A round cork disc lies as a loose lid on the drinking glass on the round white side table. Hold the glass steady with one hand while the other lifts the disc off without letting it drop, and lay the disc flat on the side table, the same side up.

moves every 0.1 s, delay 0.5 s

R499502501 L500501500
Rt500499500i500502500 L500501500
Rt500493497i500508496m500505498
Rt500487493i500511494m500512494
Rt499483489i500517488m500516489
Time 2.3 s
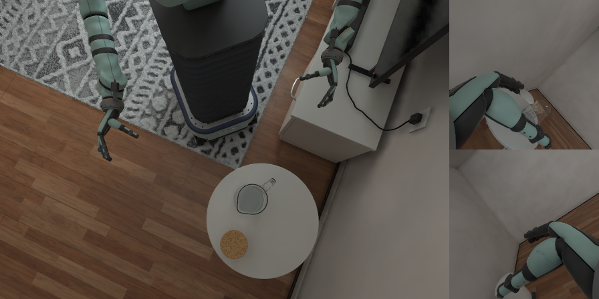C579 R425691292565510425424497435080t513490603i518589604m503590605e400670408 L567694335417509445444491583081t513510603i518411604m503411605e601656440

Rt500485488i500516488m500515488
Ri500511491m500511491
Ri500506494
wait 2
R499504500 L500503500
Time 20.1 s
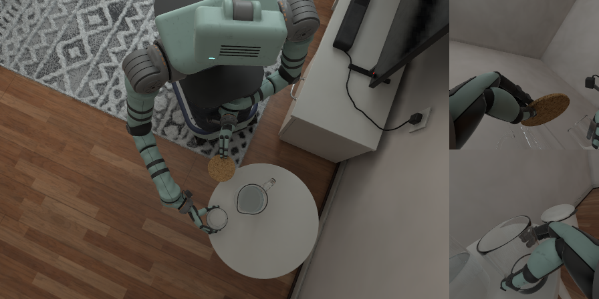C579 R493765235594534504504501400069t512498605i518579606m503579605e419748322 L502737296494529405502596529002t513470605i519457606m504454605e572753385

R514503480500506501500t500512501 L551508503504500500500t504488496e546466505
R511505484500505500500 L550509495504500499500
R508506488499503500500 L549509488503500499500
R505508492499502500500 L547510482504500500500
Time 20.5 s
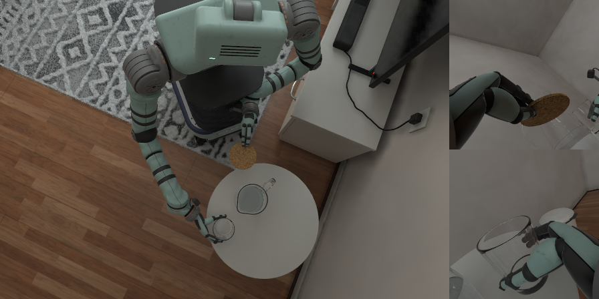C579 R500763225594533496496501400069t513497605i517579606m503578605e428748314 L523738305492535406503594534002t513470605i519457606m504454605e593744395

R503509495500501500500 L544510477504500500500
R501508497 L541511471504500499500
R499506499 L535513466504500499500
L526515461504500500500
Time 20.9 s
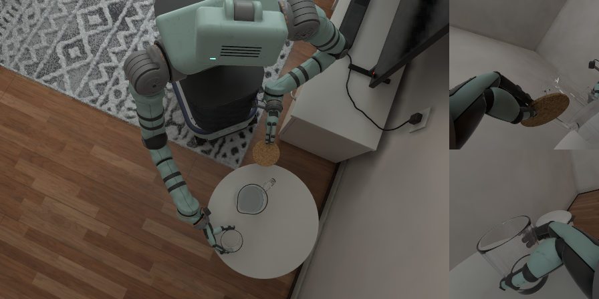C579 R506764216594534490489501401068t512498605i517579606m503578605e435747309 L545741305491541409504591540002t514470605i519456606m504454605e611729396

L517517457505501500500e502497466
L506519455505501499500e496503463
L497522456505500499500e489510463
L494525464
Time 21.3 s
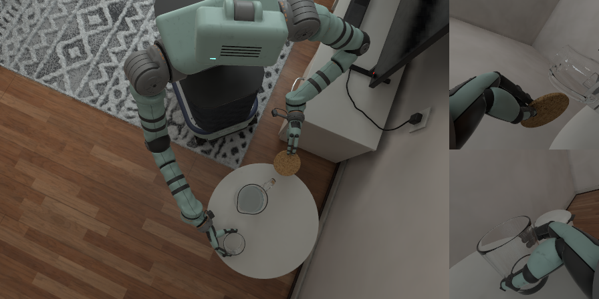C579 R507767214593534488487501401069t512497605i517579606m503578606e437746308 L564746293490546412505589546002t514470605i519456606m504454605e619720388

R500501500 L494528473502500499500
L496527482
L497525490
L498521496
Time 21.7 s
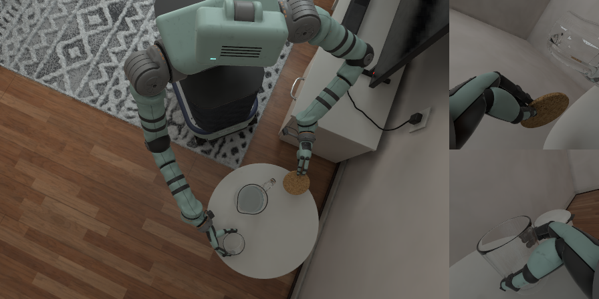C579 R507767214593534488487501401069t512497605i517579606m503578606e437746308 L569754274489552415506586551002t514470605i519456606m504454605e616723373

L499517498
L500513499
L500509500501500500500
L500505500
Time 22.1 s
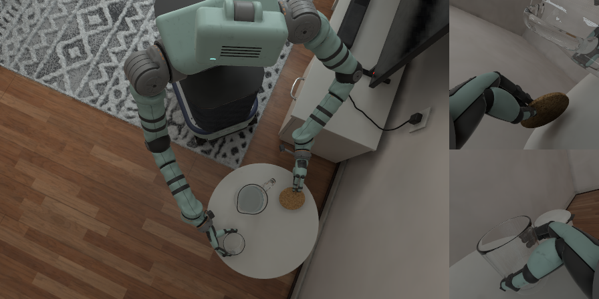C579 R507767214593534488487501401069t512497605i517579606m503578606e437747308 L567765263489554416507584553002t514470605i519456606m504455605e609729365

L500503500
hold
Lt501486495m500502499
Rt501509501i501493500m500496499 L500502500500500500500t501489497i498507498m500501500
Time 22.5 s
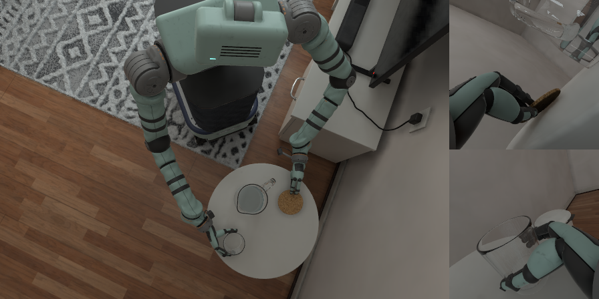C579 R507767214593534488487501401069t512497605i517579606m503578606e437747308 L567772262489554416507584553003t514471605i519456606m504455605e607731364

Rt500503501i500498500m500499500 L500501500t500496499i499502499
Rt500499500i500501500m500501500 L500500500t500501500i501500500m500499500
Rt500499500i500502500m500502500 L501499501t500502500i501499500
R498501500t500499500i500502500m500502500 L501499503i501498500m500498500
R492498501t500498500i500502500m500503500 L501499505t500502500i500497500m500497500
R485495501t501495499i500505500m500507500 L501498508t500505499i500492500m500494500
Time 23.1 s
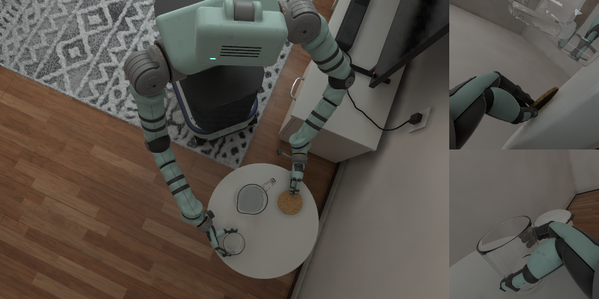C579 R507767214593534488487501401069t512497604i517578606m503578605e437746308 L567772262489554416507584553003t514471605i518456606m504455605e606731364

R476491503t501490496i500511497m500513498 L501495513t499503499i499492499m500494500
R468487504t500488494i501514494m500515495 L502489518i499495499
R459482505t500491495i501511494 L503480525t499498500e519483519
R455480506t500495497i501507496 L504473529
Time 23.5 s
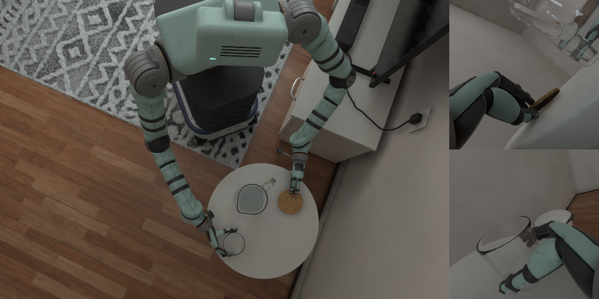C579 R506767214593534488487501401075t512494604i517581605m503581605e436747309 L567772263489554417507584554008t514474605i519454606m504453605e607731365

R461483505i500505497 L502476525
R472489503t501500500i500503497 L501483518
R486495501i500503497 L501492509
R496499500i500503497e499500499
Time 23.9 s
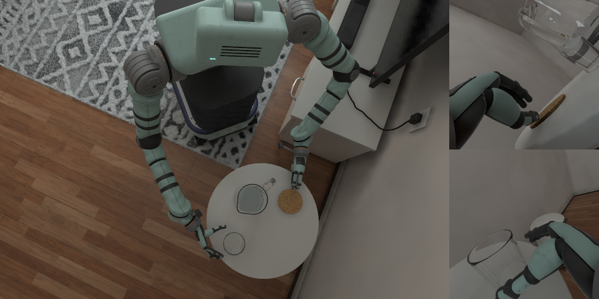C579 R492761216593534488487501401080t512483600i517593603m503596602e424746312 L568766271489554417507584554017t513477605i518447605m504448605e612727372

Rt500499500i500503497
Ri500503497
Ri500503497
Ri501503497
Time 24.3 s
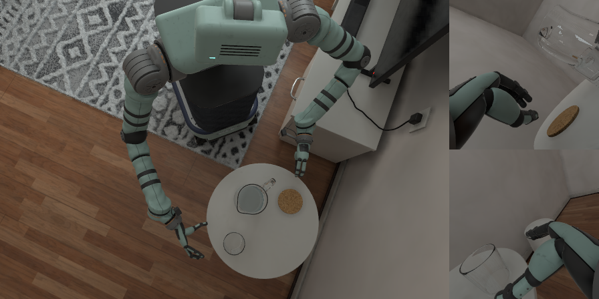C579 R479755218593534488487501401080t513482599i517594602m503598601e415744315 L569758279489555417507584554015t513475605i518447605m504447605e617722379

Ri501503497
Ri501503497
Ri500503497
Ri500503497
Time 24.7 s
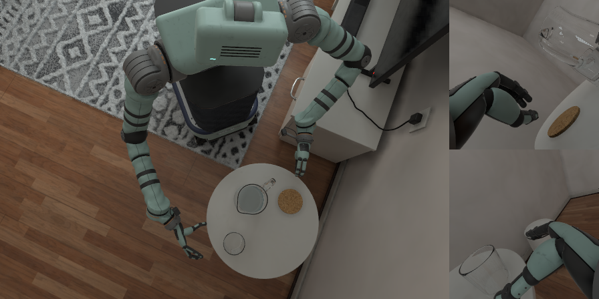C579 R479755218593534488487501401080t513481599i517594602m503598601e415744315 L569758279489554417507584554015t513475605i518447605m504447605e618722379

Ri500503497
Ri500503497
Ri500503497
Ri500503497
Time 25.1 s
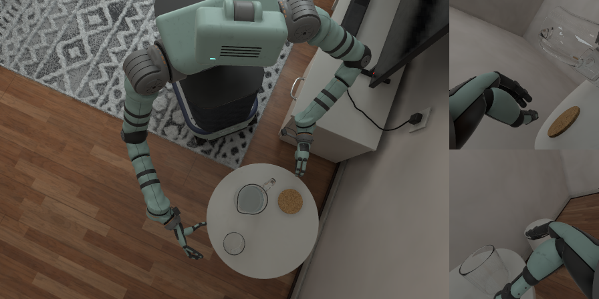C579 R479755218593534488487501401080t513481599i518594602m503598601e415744315 L569758279489554417507584554015t513475605i518447605m504447605e618722379

Ri500503497
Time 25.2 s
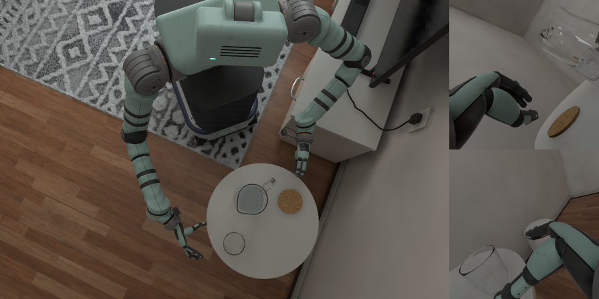C579 R479755218593534488487501401080t513481599i518594602m503598601e415744315 L569758279489554417507584554015t513475605i518447605m504447605e618722379

Ri500503497
Ri500503497
Ri500503497
Ri501503497
Ri501503497
Ri500503497
Ri500503497
Ri500503497
Ri500503497
Ri500503497
Ri500503497
Ri500503497
Ri501503497
Ri501503497
Ri501503497
Ri500503497
Ri500503497
Ri500503497
Ri500503497
Ri500503497
Ri500503497
done
